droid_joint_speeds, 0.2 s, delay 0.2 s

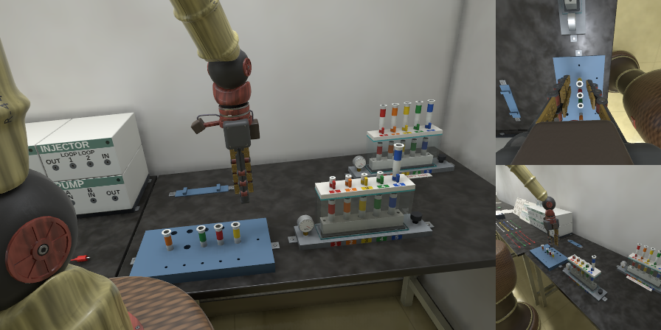R joints 45 3 36 103 0 36 62, 369 -336 972, 1 -1 -100, -96 29 -1, 35. Torso joints 257. Base. Camera -278 -142 1352, 86 -28 -43, -35 -93 -9

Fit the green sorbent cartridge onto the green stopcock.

[-0.39, -0.03, 0.11, 0.13, -0.01, -0.18, 0.40, 0.74, 0.000, 0.000, 0.000, 0.00]
